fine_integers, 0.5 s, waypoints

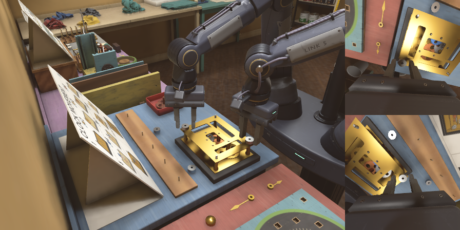R 503 -127 85, 0 0 -100, 83 -56 0, 36. L 385 26 85, 0 0 -100, 21 -98 0, 36. Base. Camera 836 442 553, -38 -74 -55, -87 48 -5
50263,-12660,8471,27718,14765,-26,3583,38542,2639,8494,31219,3362,-77,3579,0,0,0

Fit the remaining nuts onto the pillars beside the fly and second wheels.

51296,-14955,9645,20562,23741,-27,3583,41855,1689,9534,25783,17901,-30,3578,1,1,3
